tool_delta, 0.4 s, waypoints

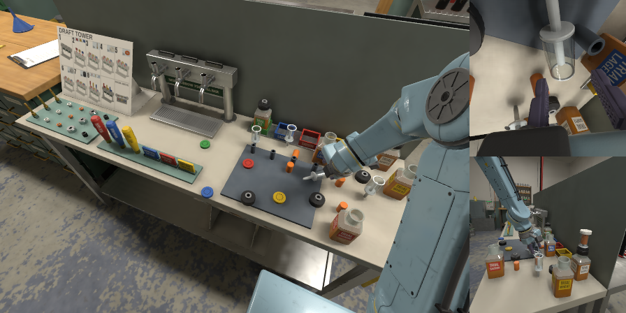R 318 595 421, 12 94 31, -26 -27 93, 48. Base. Camera 1472, 0 77 64, 100 0 0

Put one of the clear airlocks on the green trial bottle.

R505500523500500500500 B500500500
